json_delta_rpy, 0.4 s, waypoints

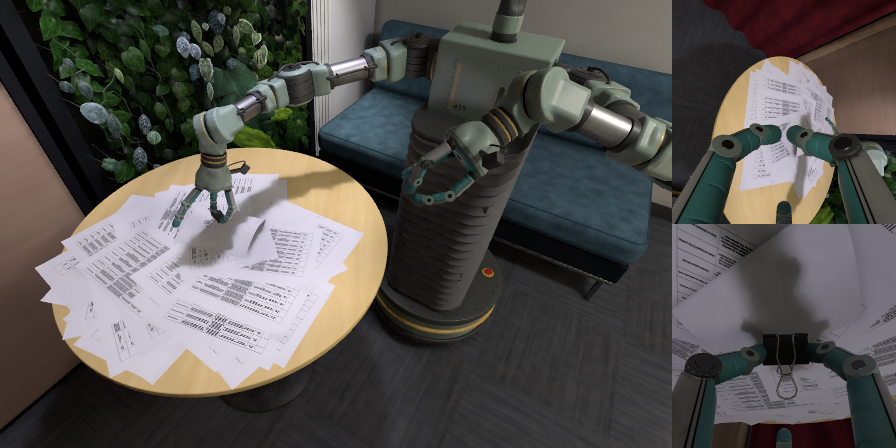R 677 -460 90, 24 -5 -97, 67 73 13, 84, tips 0 -25 146, 23 15 148, -86 49 137. L 611 39 352, 61 -50 -61, 51 -34 79, 63, tips 0 12 147, 10 -6 147, -83 -48 140. Camera 1109 197 761, -60 -39 -70, -55 84 1

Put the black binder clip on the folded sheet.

{"right": {"position": {"x": 7.2, "y": -6.1, "z": -49.7}, "rotation": {"roll": -0.5, "pitch": -0.4, "yaw": -0.1}, "grip": 0.49, "thumb": {"thumb_x": 0.0, "thumb_y": 13.2, "thumb_z": -4.8}, "index": {"index_x": -11.7, "index_y": -17.1, "index_z": -7.3}, "middle": {"middle_x": 0.4, "middle_y": -0.5, "middle_z": 0.2}}, "left": {"position": {"x": -0.4, "y": 0.0, "z": 0.2}, "thumb": {"thumb_x": 0.0, "thumb_y": 0.2, "thumb_z": 0.6}, "index": {"index_x": 0.4, "index_y": -0.6, "index_z": 0.3}, "middle": {"middle_x": -0.2, "middle_y": -0.2, "middle_z": -0.2}}}
